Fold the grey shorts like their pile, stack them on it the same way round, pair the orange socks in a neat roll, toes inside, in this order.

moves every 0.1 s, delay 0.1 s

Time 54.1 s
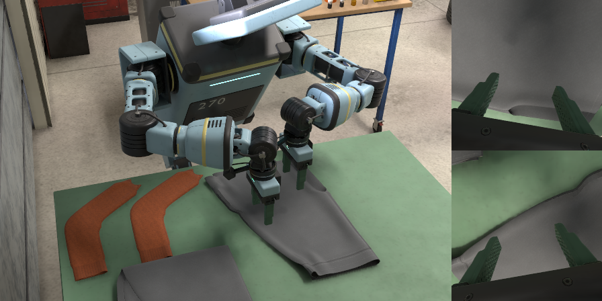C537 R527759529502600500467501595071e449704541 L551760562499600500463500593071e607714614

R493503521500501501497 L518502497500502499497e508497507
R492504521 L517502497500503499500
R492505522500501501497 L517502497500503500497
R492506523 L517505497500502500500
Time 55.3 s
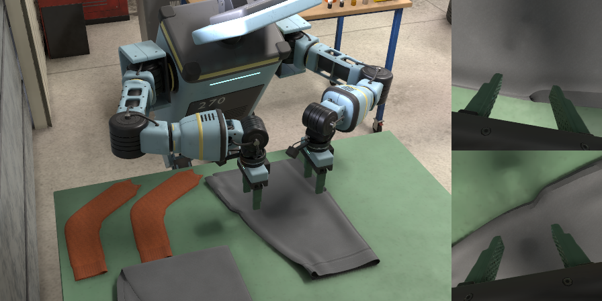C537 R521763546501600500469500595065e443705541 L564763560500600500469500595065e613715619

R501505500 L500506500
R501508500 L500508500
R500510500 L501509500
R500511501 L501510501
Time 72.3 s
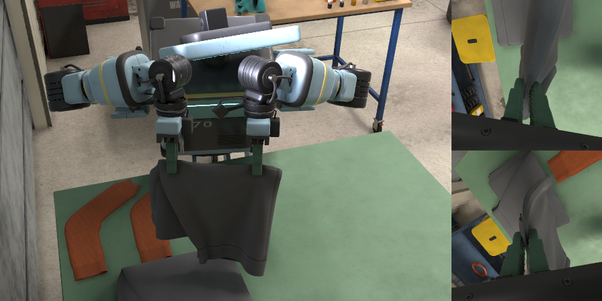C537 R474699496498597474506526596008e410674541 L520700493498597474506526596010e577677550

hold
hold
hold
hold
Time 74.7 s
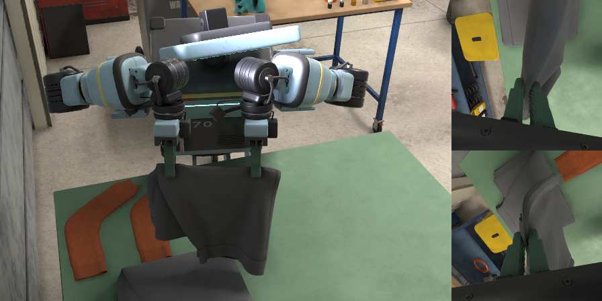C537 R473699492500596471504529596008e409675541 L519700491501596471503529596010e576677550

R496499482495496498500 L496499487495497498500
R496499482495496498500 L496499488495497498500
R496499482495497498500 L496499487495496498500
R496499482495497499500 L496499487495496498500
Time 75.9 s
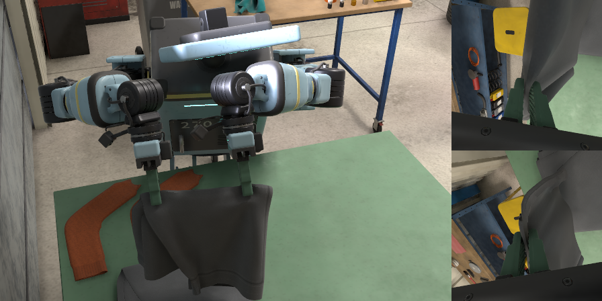C537 R469699467514587453492549587007e406680539 L514699473514587452492549587010e562676548

R497499482495497498500 L497498487495497498500
R497499482495497499500 L497499487495497499500
R498499482494498499500 L498499486494497499500
R498500482494498499500 L498499486494497499500
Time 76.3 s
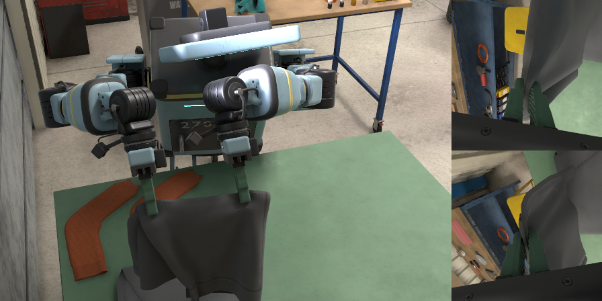C537 R468698459518583447489556582007e406682538 L513699467518583447490555583010e557676547

R498500482494497500500 L498499487494498499500
R498499482494498500500 L497500487494498499500
R498499483494498500500 L498500487494498500500
R498500482493498500500 L498499486494498500500
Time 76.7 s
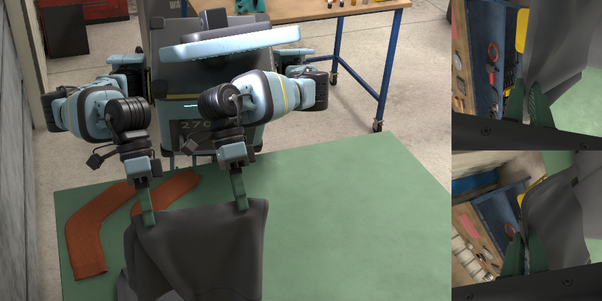C537 R467698450521577440487563576007e407685537 L512699460521577440487563576007e552678547

R498501482493498500500e501502499 L498500486493498500500
R498501482493498500500 L498500486493498500500e493501500
R498500482493498501500 L498500486494498500500e491501501
R498500482493499501500 L498499486493498500500
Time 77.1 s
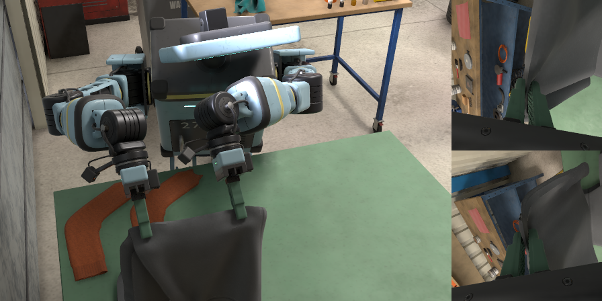C537 R467699443523572434484570570007e408686536 L511699455522572434485569570007e549679547

R498500482493499501500 L499501486493498501500
R498501482493499501500 L499500486493498501500
R499501482493499501500 L499500486493498501500
R499500483494499501500 L499500487493499500500
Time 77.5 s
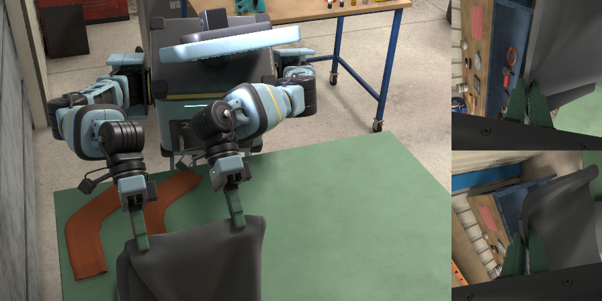C537 R466699435523565428482576563007e410688535 L510700449524565428482576563007e546681546

R499500490496499500500 L499499492
L500499498
hold
hold
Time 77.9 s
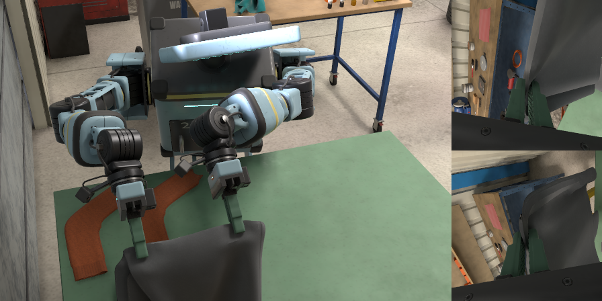C537 R466699432524562425481579559007e412690534 L509700446524562425482579559007e544682546

R500499500
hold
hold
hold
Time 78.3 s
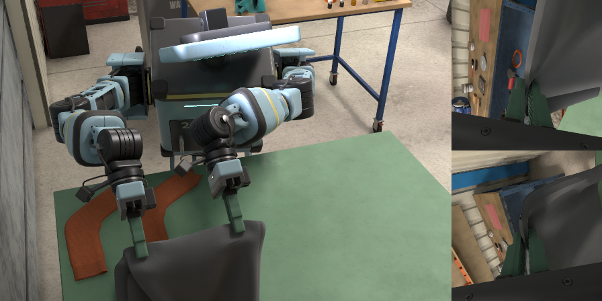C537 R466699432524562425481579559007e412690534 L510700446524562425482579559007e544682546

hold
hold
hold
hold
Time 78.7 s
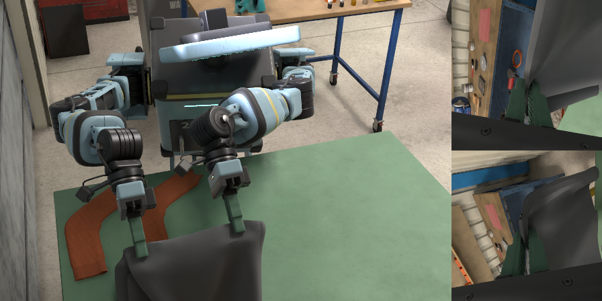C537 R466699432524562425481579559007e412690534 L510700446524562425482579559007e544682546

hold
hold
hold
hold
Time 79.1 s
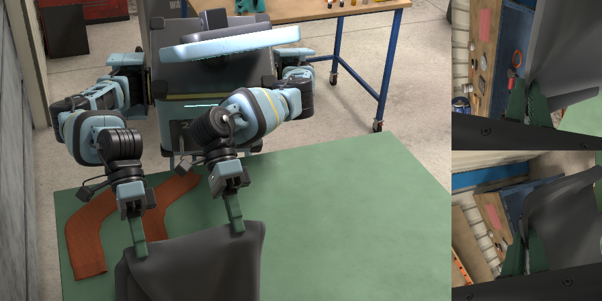C537 R466699432524562425481579559007e412690534 L510700446524562425482579559007e544682546

hold
hold
hold
hold
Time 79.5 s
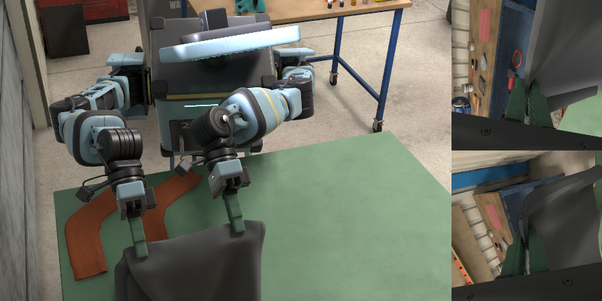C537 R466699432524562425481579559007e412690534 L510700446524562425482579559007e544682546

hold
hold
hold
hold
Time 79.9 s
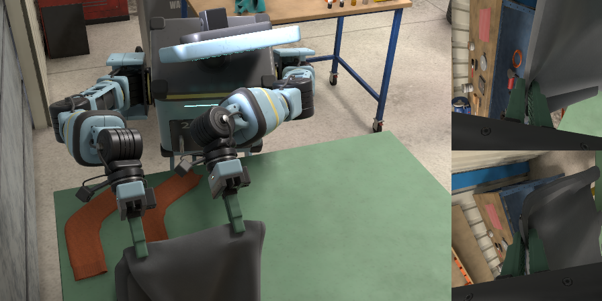C537 R466699432524562425481579559007e412690534 L510700446524562425482579559007e544682546

hold
hold
hold
hold
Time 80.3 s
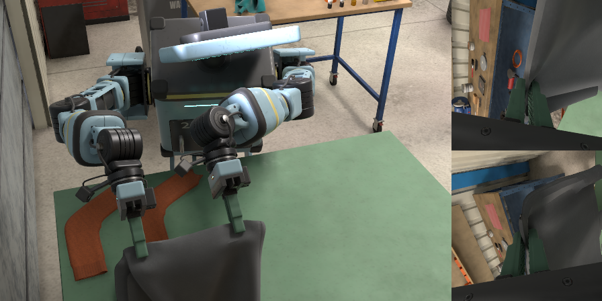C537 R466699432524562425481579559007e412690534 L510700446524562425482579559007e544682546

hold
hold
hold
hold
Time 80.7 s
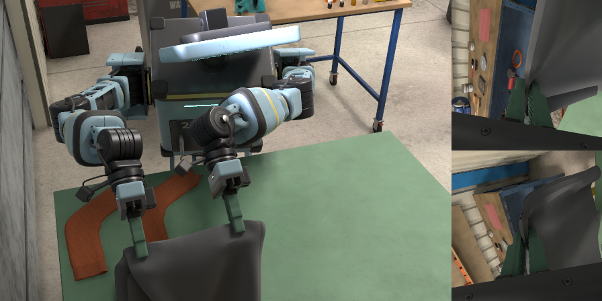C537 R466699432524562425481579559007e412690534 L510700446524562425482579559007e544682546

hold
hold
hold
hold
hold
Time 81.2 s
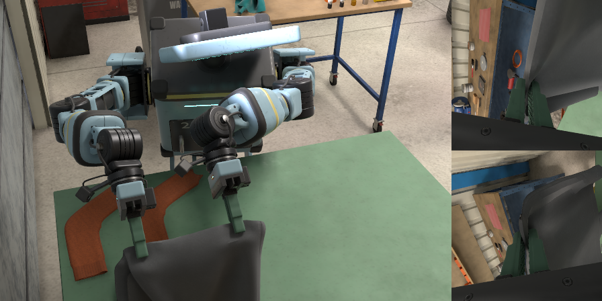C537 R466699432524562425481579559007e412690534 L510700446524562425482579559007e544682546

hold
hold
hold
hold
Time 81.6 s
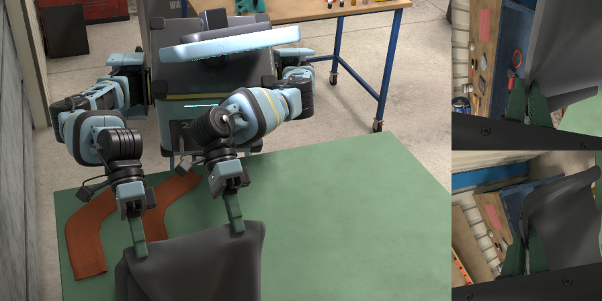C537 R466699432524562425481579559007e412690534 L510700446524562425482579559007e544682546

hold
hold
hold
hold
hold
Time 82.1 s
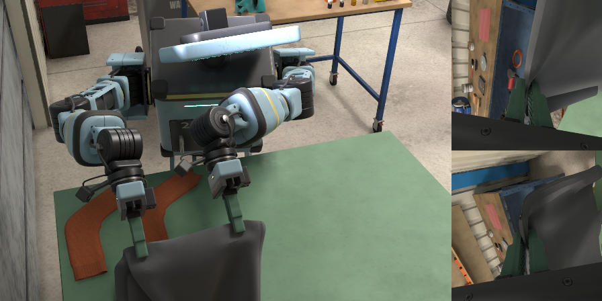C537 R466699432524562425481579559007e412690534 L510700446524562425482579559007e544682546

hold
hold
R499501500 L500500500
R499505500 L500505500
R499510501 L500511501
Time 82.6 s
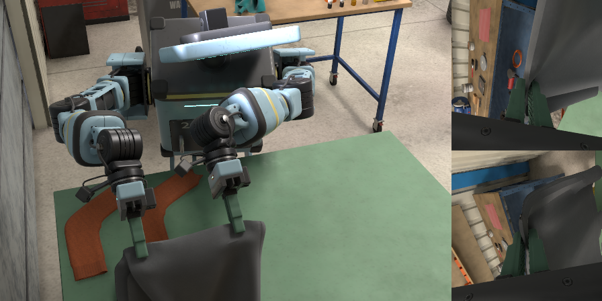C537 R466700432524562425481579559007e412690534 L509700446524562425482579559007e544682546

R500513501 L500513501
R500513502 L500512502
R499512503 L500511503
R498512504 L499512504
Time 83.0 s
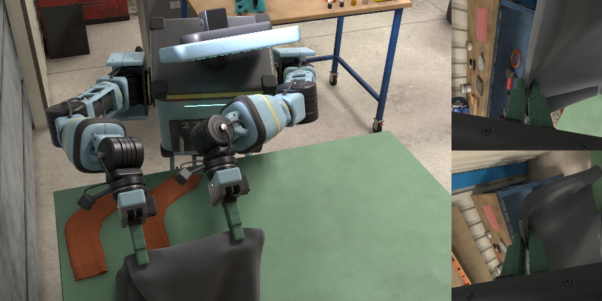C537 R466705433524562425481579559007e409693534 L509706446524562425482579559007e547684545

R498512505 L499513505500499500500
R498513506 L499513506
R497513508500500501500 L498513509e509499500
R496513510 L497513511501500500500
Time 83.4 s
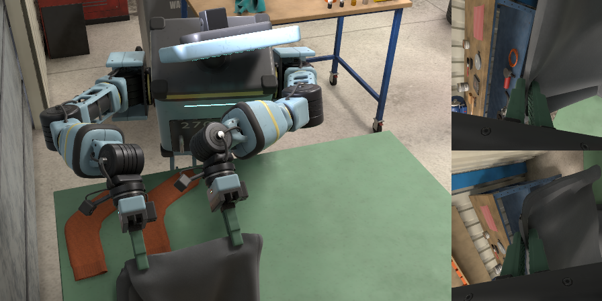C537 R465711435524562425481579559007e405695534 L509712449524562425481579559007e550686544

R495513511e485503505 L496512512
R496513512501500500500e487500505 L496514512501500501500
R496513512e487502505 L497515512
R496514513501500501500e486507505 L497514513501500500500
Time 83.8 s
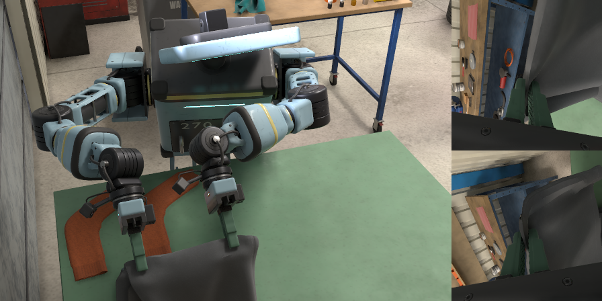C537 R464717440524563426481578560007e399697536 L507718454523563426481578560007e553687544

R495515513e486507505 L496514513
R494516513e486505506 L496517514
R495516514 L496517514501500500500
R495513514501500501500 L496514514
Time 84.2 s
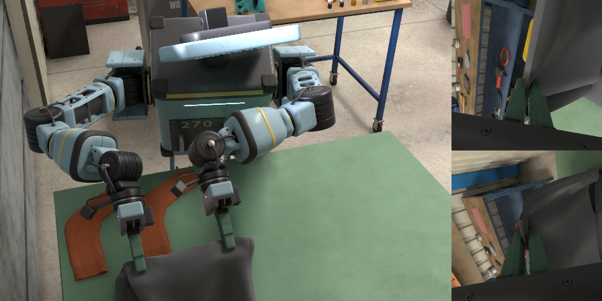C537 R461724446524564427480577561007e393699538 L505725460523564426481577561007e556688543

R495511514 L496511514501499500500
R495511514 L496512515
R495511514501501500500 L496511515501500500500
R495510514 L496510515501500500500
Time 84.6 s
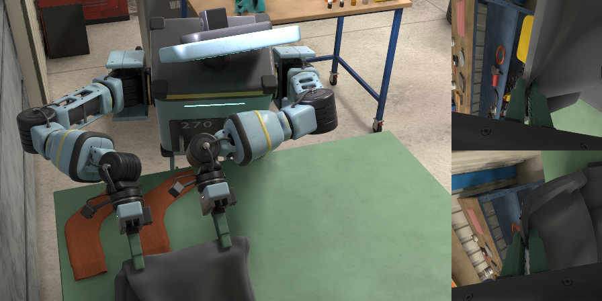C537 R459729452524565427480576561007e388702541 L503730466523564427480576561007e558689543

R495509514501500501500 L496509515502500500500
R495509515 L495510515
R495510515501500501500 L496510515501499501500
R494511515502500501500 L496511515501499501500
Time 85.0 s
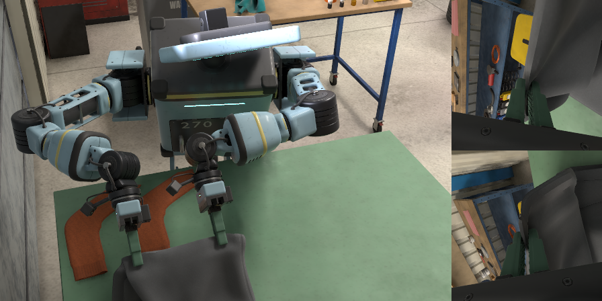C537 R457734459523566428480575563007e383704544 L501735473523566428480575563007e559691542

R495512515 L496512515502500500500e500500500
R495514515501500500500 L496513515
R495515516502500500500 L495514516502500500500
R494515516502500501500 L495516517
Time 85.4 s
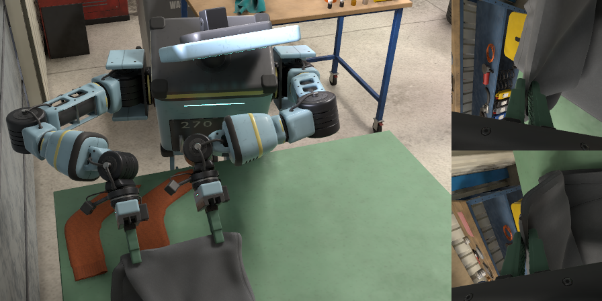C537 R455740466523568430479574564007e379706547 L499740480522568430480574564007e559691542

R495516516 L495516516502500501500
R495516515502500501500 L495516515
R495515514 L496515514502499500500
R495515513502500501500 L496515514
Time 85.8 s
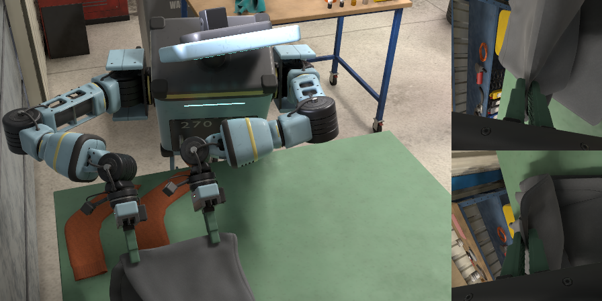C537 R453747474522570432479571567007e374709551 L496748487522570432479571567007e559695541

R496514512e493501506 L496514513502500500500
R496513511501501501500 L497513511
R496513511 L497513511502500501500e497504499
R496513510502500501500 L497513511e498504498
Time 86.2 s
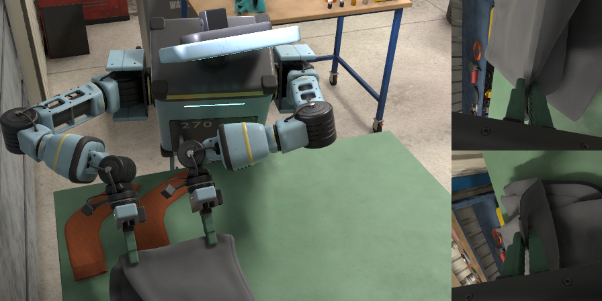C537 R451753478521571433478570568007e372710552 L495753492521571433478570568007e558698541

R497512510 L497513510501500500500e497504499
R497513509 L498513509502500500500
R497512508501500500500 L498511508
R497511508502500500500 L498511508
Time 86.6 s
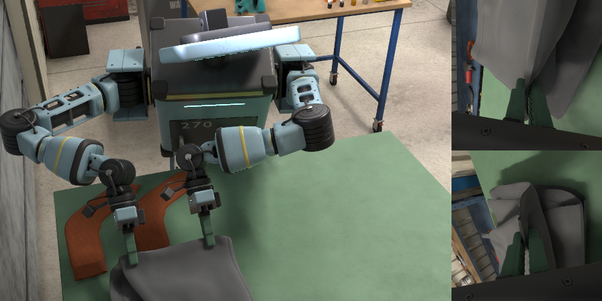C537 R450758482521573435478569569007e370712554 L493759496521573435478568570007e557700540

R497511507 L498512508501500500500
R498511506501500501500 L498511507502500500500
R499507504 L499506504
L500502501
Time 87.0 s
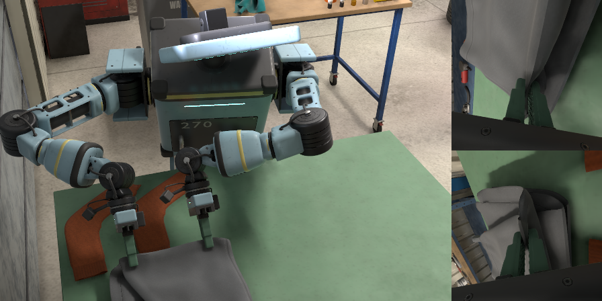C537 R449763486521574436477567571007e369714555 L492763499520574436478567571007e556703540

hold
hold
R501501502 L502502503
R502503504 L503503505
R502503505 L503503505
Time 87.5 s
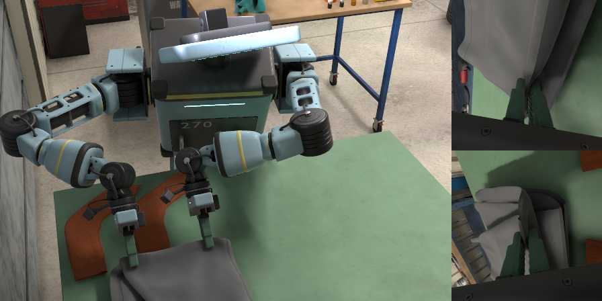C537 R449763486521574436477567571007e369714555 L493764500520574436478567571007e556703540

R502503504 L503503504
R502502503 L503503503
R501502502500500500506 L502502502500499500506
hold
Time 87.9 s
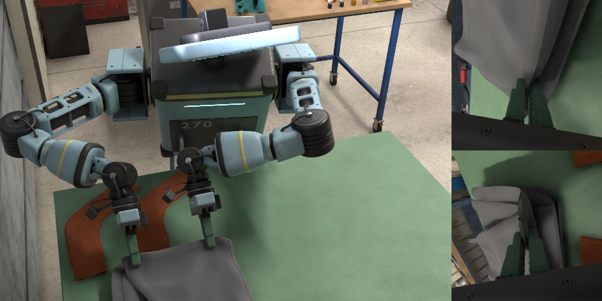C537 R450764488521574436477567571007e369715555 L493765502520574436478567571008e557703540

R500500500
hold
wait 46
R500500500500500500512 L500500500500500500513
hold
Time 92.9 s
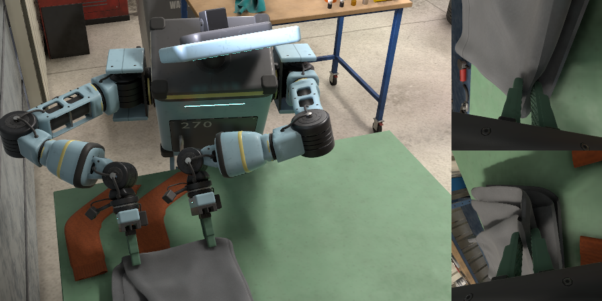C537 R450764488521574436477567571013e369715555 L494765502521574436477567570013e557704540

hold
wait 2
L500500501
R500500501
R499500503 L499500503501500500500
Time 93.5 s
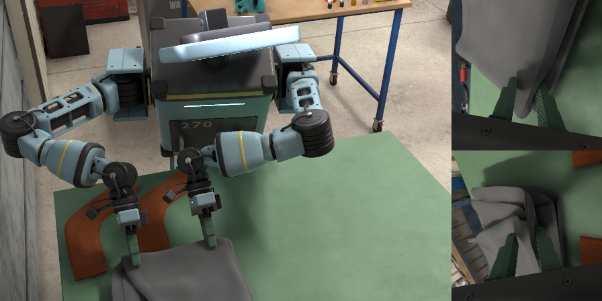C537 R450764488521574436477567571025e369715555 L494765502521574436477567570026e557704540

R498500506501500500500 L498500505
R498500509502500501500 L497500508501500501500
R497499510502500501500 L497499511502500501500
R496499512502500501500 L496499513503500501500
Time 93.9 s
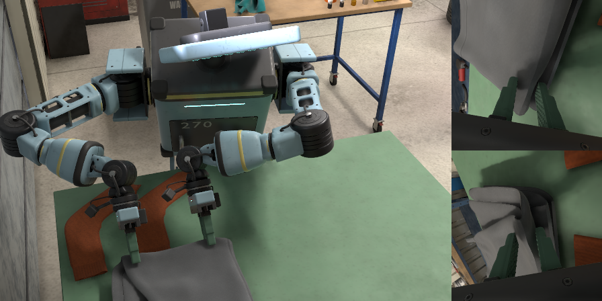C537 R449764490520575437477566572025e368715556 L493765504520575437477566571026e557704540

R496499514503500501503 L495499514503500501500
R496498514503500501500 L496499514503500501500
R496498513503500501500 L496498513503500501500
R496498511504500501500 L496498511504500501500e499497500
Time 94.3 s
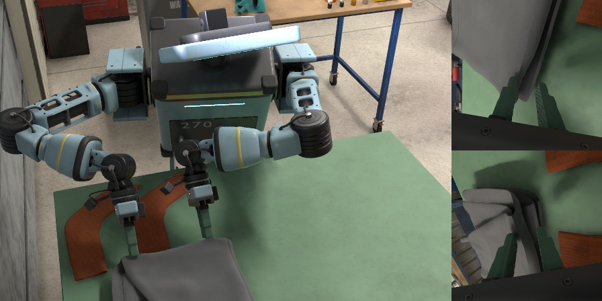C537 R447764496519578440476563574028e366714559 L491764510519578440476563574026e556704540

R497497509504500501500e498493503 L497498510504500501505e500496499
R498496508504500501500 L497496508504500501500
R498494507504500501504 L498494506504500501507
R498495507505500502500 L498495507505500501500
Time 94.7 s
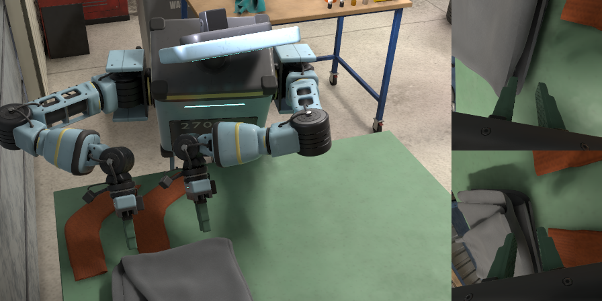C537 R446762500518581444475558577028e365711560 L489763515517581445475558578026e556703540

R498491506506500502503 L498491507505500502509
R499489506506500502500 L498489506506500502500
R499487506506500501500 L499488505506500502503
R499486505507500502500 L499486505506500502500
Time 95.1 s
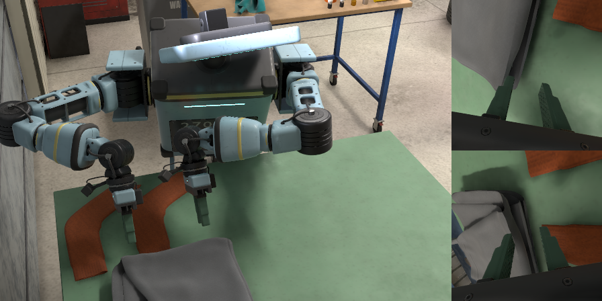C537 R445759503515586451474551582036e365709560 L489759518515586452474551582035e557702540

R498485505507500502504 L498484505507500502500
R499483505507500502500 L498484504508500502500
R499484504507500502500 L499484503507500502500
R500491502505500501500 L500490502504500502500
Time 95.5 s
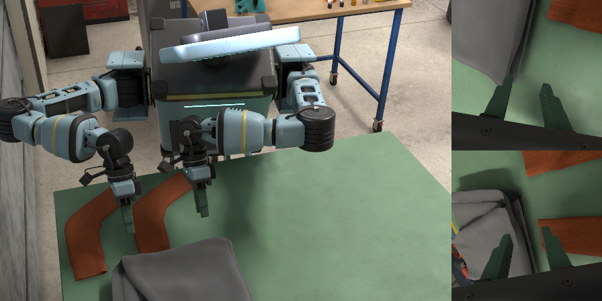C537 R444752506513591460472542587040e367705559 L488752520512591461472541587038e558700540

R500497500 L500497501501500501503
hold
hold
R500500500
